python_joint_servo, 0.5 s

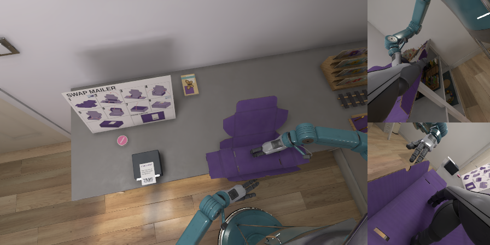R joints 85 40 -79 106 88 -57 -21, 488 -66 816, 1 1 -100, 14 99 1, 84, tips 15 -2 124, 21 96 126, 3 98 125. L joints 25 55 -27 136 79 -58 -29, 363 124 803, 6 -26 -96, -20 94 -27, 26, tips 55 -104 74, 27 -143 97, 8 -148 109. Torso joints 184. Base. Camera 386 373 1812, 34 -11 -93, -31 -95 0
right.servo_j([1.483, 0.698, -1.380, 1.857, 1.533, -0.991, -0.368])
right.gripper.move(0.084)
right.move_thumb(0.015, -0.002, 0.124)
right.move_index(0.021, 0.096, 0.126)
right.move_middle(0.003, 0.098, 0.125)
left.servo_j([0.430, 0.962, -0.477, 2.375, 1.384, -1.006, -0.503])
left.gripper.move(0.026)
left.move_thumb(0.055, -0.104, 0.074)
left.move_index(0.027, -0.143, 0.097)
left.move_middle(0.008, -0.148, 0.109)
torso.move(0.184)
base.move(0.000, 0.000, 0.000)

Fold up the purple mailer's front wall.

right.servo_j([1.469, 0.690, -1.393, 1.838, 1.530, -0.989, -0.385])
right.gripper.move(0.081)
right.move_thumb(0.013, 0.001, 0.125)
right.move_middle(0.004, 0.101, 0.126)
left.servo_j([0.636, 0.829, -0.562, 2.189, 1.385, -1.134, -0.512])
left.gripper.move(0.030)
left.move_index(0.027, -0.144, 0.097)
left.move_middle(0.002, -0.155, 0.096)
base.move(0.000, 0.000, -0.001)
